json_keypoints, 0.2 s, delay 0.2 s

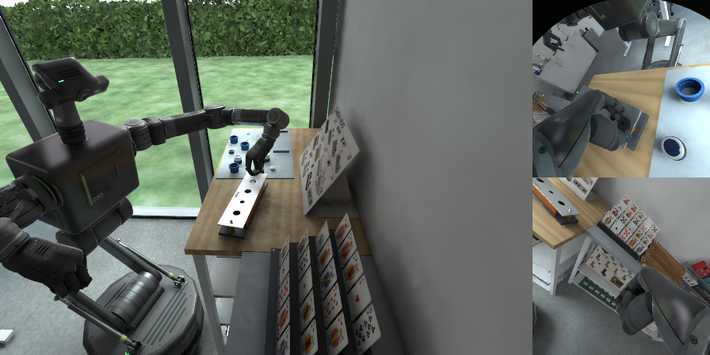R 343 -307 167, 0 0 -100, 94 33 0, 0, tips 21 44 80, 17 48 125, 6 43 74, -10 40 66, -22 39 59. L 476 357 73, -1 0 -100, 50 87 0, 21, tips 15 -28 124, 24 -64 126, 6 -64 125, -10 -43 56, -22 -42 51. Base. Camera 837 -506 654, -29 78 -55, 94 33 -3
{"right": {"points": [344.0, -307.4, 286.6, 334.0, -310.4, 166.6, 352.9, -303.8, 166.5], "thumb": [21.2, 44.0, 80.3], "index": [17.2, 47.9, 124.5], "middle": [6.1, 43.2, 74.3], "ring": [-10.1, 40.0, 65.9], "little": [-22.1, 39.0, 59.4]}, "left": {"points": [477.7, 356.7, 192.5, 486.5, 374.6, 72.4, 466.2, 339.1, 72.6], "thumb": [14.7, -27.8, 124.2], "index": [23.9, -63.5, 126.1], "middle": [6.5, -63.9, 125.0], "ring": [-10.0, -43.0, 56.0], "little": [-22.1, -42.2, 50.9]}, "base": [0.0, 0.0, 0.000]}

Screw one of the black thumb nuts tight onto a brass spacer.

{"right": {"points": [344.8, -307.4, 286.4, 334.7, -310.4, 166.4, 353.6, -303.8, 166.3], "thumb": [21.0, 44.3, 80.2], "index": [17.0, 47.9, 124.9], "middle": [6.0, 43.0, 74.5], "ring": [-10.0, 39.9, 66.3], "little": [-22.2, 38.6, 59.4]}, "left": {"points": [477.5, 356.4, 192.4, 478.5, 380.1, 72.5, 477.6, 333.0, 72.4], "thumb": [15.0, -24.9, 124.4], "index": [23.0, -66.2, 126.3], "middle": [6.5, -66.4, 125.3], "ring": [-10.1, -43.3, 56.0], "little": [-21.7, -42.2, 50.8]}, "base": [0.1, 0.0, 0.000]}
